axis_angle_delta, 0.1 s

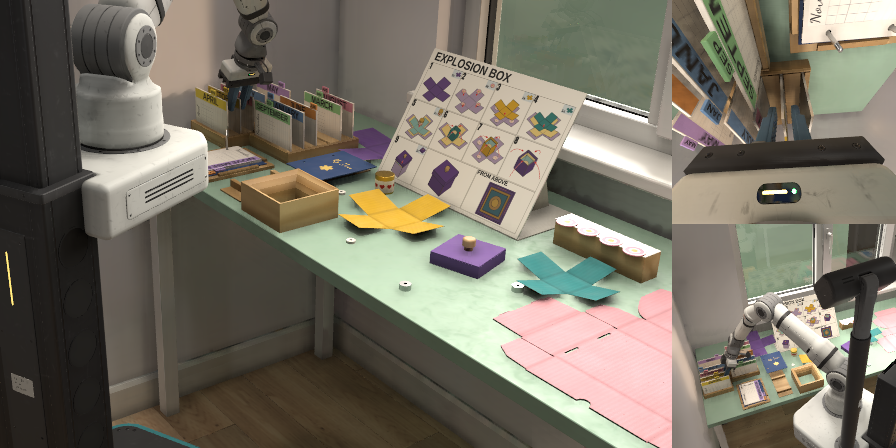R 686 188 68, 18 39 -91, -91 42 0, 20. Base. Camera -1118 -1030 713, 81 43 -40, 47 -88 3

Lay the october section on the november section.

position: 0.0 0.0 0.1; gripper: 0.0
base: 0.0 0.0 0.0
